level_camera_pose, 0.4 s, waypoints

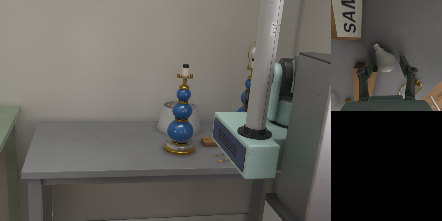R 428 670 1788, 0 100 0, 46 0 -89, 63. Base. Camera 1412, 2 29 96, 100 -7 0
R607667697500600500546500411063 B500500500

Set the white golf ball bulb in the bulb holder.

R607667697500600500546500411040
